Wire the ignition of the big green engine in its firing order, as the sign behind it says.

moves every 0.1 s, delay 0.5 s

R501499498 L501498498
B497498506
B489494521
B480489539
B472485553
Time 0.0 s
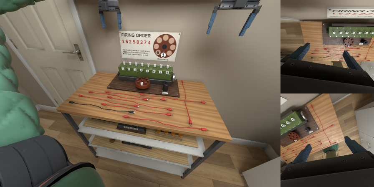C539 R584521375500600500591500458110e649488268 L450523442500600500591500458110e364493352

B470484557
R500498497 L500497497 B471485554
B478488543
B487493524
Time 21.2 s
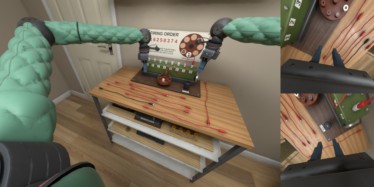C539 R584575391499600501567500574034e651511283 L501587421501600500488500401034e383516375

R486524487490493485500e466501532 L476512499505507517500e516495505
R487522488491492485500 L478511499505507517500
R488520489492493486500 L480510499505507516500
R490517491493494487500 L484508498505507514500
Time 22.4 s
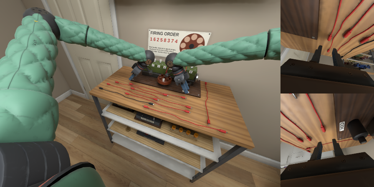C539 R570602378555579473544500590034e622510311 L476603421444579524460500408034e393511377

hold
hold
R500507499501500500490 L500507499501500501490
R500515499 L500514499e512508507
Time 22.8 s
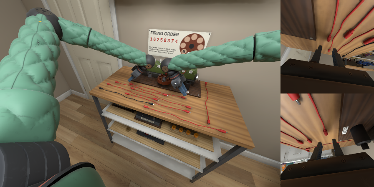C539 R568606378560575472542501591034e619511313 L475605421441576527457500410034e395511377

R501519499 L501519499e512510508
R501517499 L501516500500499500500e510510507
R500511499 L500511499
R499506498 L500505499
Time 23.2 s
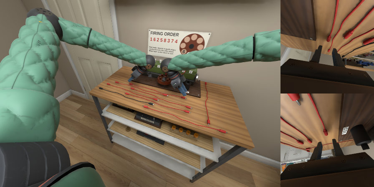C539 R568606378559575472542500591034e619511313 L475605421441576528457500410034e395512378

L500500498
hold
R501498499500500500476 L500498499500500500476
hold
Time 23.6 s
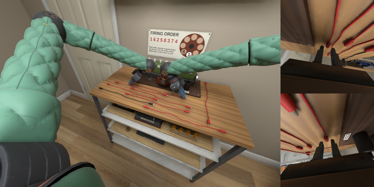C539 R568613378560576473542500591024e618515315 L475613421440575527458500409024e397514379

hold
hold
R500498499 L501497499500500499500
R500492500502501503500 L503490501499499497500
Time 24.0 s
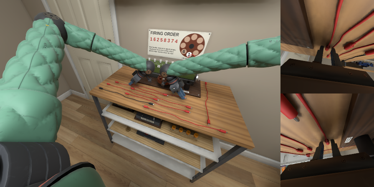C539 R568614378560576473542500591024e619516315 L475614421440575527458500409024e398514379

R501484501503502507500 L505482503497498493500
R502482502506504511500e518499488 L509477507496496489500
R503485503507505514500 L512478510494494485500
R502488506508506516500 L514480512494494483500
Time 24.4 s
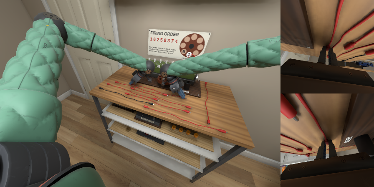C539 R568614378560575473542500591010e618516315 L475614421440575527458500409009e397515379

R502490508508506517500 L515481514494494482500e491508499
R501490508509506516500 L516481515494494482500e494507500
R502489509510506516500 L517480515495494482500
R501489510510506516500 L517480514495494482500
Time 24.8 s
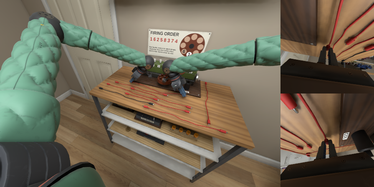C539 R568609379550583475545499589010e626514309 L477608423448583521462500408009e392514377

R500489512510506516500 L519478516496494482500
R498489514511506515500e517514488 L521476517496494482500
R496488516511506515500 L524475516497494482500
R495487517511506515500 L526475515497494481500e506507505
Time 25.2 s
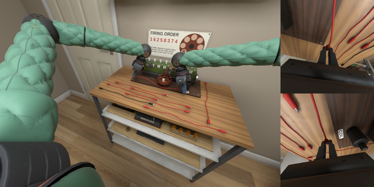C539 R569606383528594483552500585010e637517301 L483601430469595509470500404009e386517376

R493486519512506515500 L527475514497494481500
R491486521513507515500 L529475513497494481500
R489486522513507515500 L530476512498494482500
R488485522512506514500 L530478511499494482500
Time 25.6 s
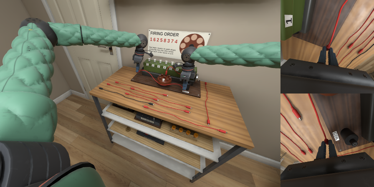C539 R568601388506600496560499580010e645521294 L491592437493600501479500402009e384520376

R487485523513506514500e504517500 L531478509499494482500e508510506
R486485523513506513500e503516501 L531479508499493481500e508510506
R486486522514506513500e503518501 L532480506499493481500
R486488521514506513500e502520503 L531481506500494482500
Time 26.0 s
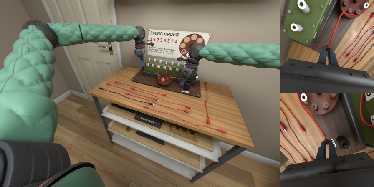C539 R565596397486598513567500574010e651527290 L503582443520598497487500401009e384522377

R487488521514506512500e501520504 L530483505501494483500
R488490518512505510500e500517504 L526487504501495484500
R490493515511504509500e499517505 L522490503501496486500
R491495513510504508500e498514505 L519492503501496488500
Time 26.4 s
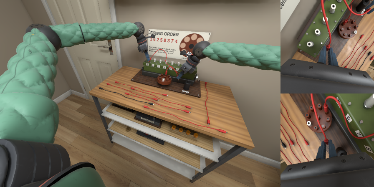C539 R560591407470590531573500568010e653532289 L515574447544590498496500400009e385525378

R492498511508504506500e498513505 L517494502501496490500
R493503509507503505500 L515501501501497491500
R494505508506502504500 L514505501501498493500
R496506505504501503500 L510506500500499496500
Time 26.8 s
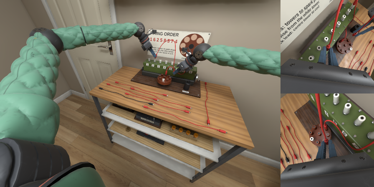C539 R554587416461577550578500562010e654537289 L527569449564577502504500400009e385529379

R498503502 L505502499500499498500
hold
hold
hold
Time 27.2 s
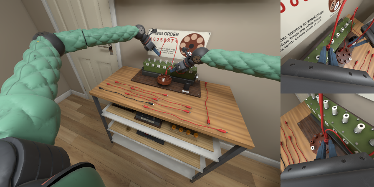C539 R551587421457568560581500559010e654541289 L533568451573568506509500400009e385533380

hold
R501499499
hold
R501500498 L500500498
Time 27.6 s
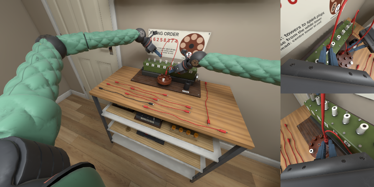C539 R550589422456566561581500558010e654542290 L535570451575566507510500400009e385534380

R501501498 L500501498
R501504498 L500503498
R500506499 L501505499
R500508499 L501507499
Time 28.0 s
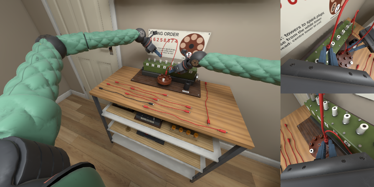C539 R550589422456566561581500558010e654542290 L535570451575566507510500400009e385534380

R500509498 L501509499
R500511498 L500511498
R501514499 L500513498e508508505
R501518499 L500518499e507508504
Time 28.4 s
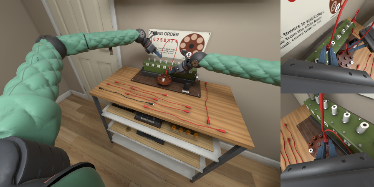C539 R551591422456566561581500558010e654543290 L535571451575566507510500400009e385535380

R501523499 L501522499
R501525499e494510508 L501521499
R501523499 L501523499
R501524499
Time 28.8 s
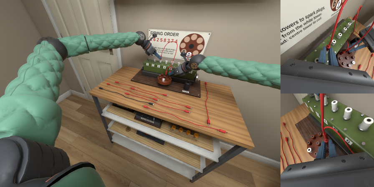C539 R551594422456565562581500558010e655546290 L535575451576565508510500401009e385537380

R501523499
R501518499 L501517499
R500512499 L501511499
R500505499 L501504499
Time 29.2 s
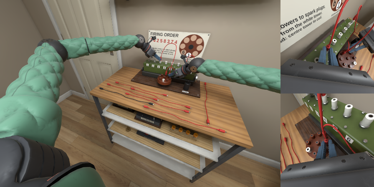C539 R551596424455562564581499558010e655548292 L535576453578562509510501401009e385540382

R500499499 L500498499
R500497498498501498500 L501497498
hold
L501497498
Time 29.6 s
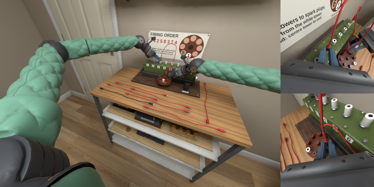C539 R551595424454562564581500558010e655548292 L536576453578562508510501401010e386540383

hold
hold
hold
R501499499500500500511 L501498499501500500510
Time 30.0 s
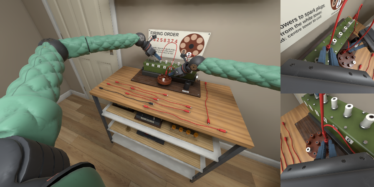C539 R551595422456565562581500558010e654546291 L535575451575565506509499400011e386537381

R501500499 L501500499
R500501499
R500501498 L499500499
R503495494 L495494498500501501500e505499502
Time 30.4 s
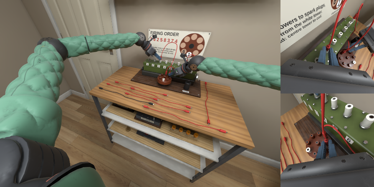C539 R551595422456565562582500558010e654545290 L535575451575566507510499400011e385537380

R507487488498500499500 L489486497500501502500
R511478479495498496500e503484494 L480475496500502506500
R513472472491497493500e503476492 L471470496499504512500
R514470469488496490500e500472494 L467469496499506516500
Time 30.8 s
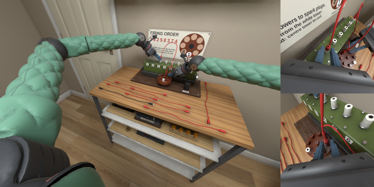C539 R551595422456565562582500558021e654546290 L535576451575566507509500400021e385537380

R513472467486495489500e497473497 L466473496499507518500
R512474467485494488500 L465480495499507519500
R510477467485494487500 L464487492500507519500
R507481468485493487500 L461496490500506520500e504485498
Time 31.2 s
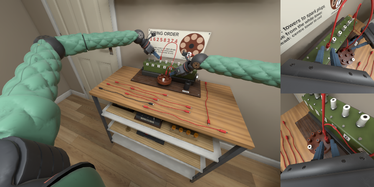C539 R554590416458570558581500559021e657538285 L529570450571570506507500400021e382532378

R503486470485493487503 L458503488501506520504e501487497
R499493473485494486500 L457510486501506520500e498490496
R496500477486494486506 L457517485502506520507e497495497
R493506481487493486500 L457523485502506520500e496498497
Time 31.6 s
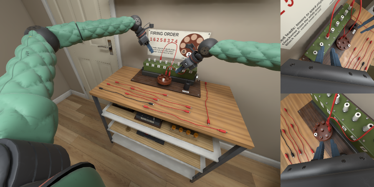C539 R559579404466585541576500564021e656526283 L515560449552585499498500400021e382523376

R491511484487493486503 L459525485502507519503e495500497
R489516486487493485500 L460528484503507519500e495502498
R488517489488494485504 L461527485503506519503e495502498
R486519490489493485500 L461528485504506519500e496504499
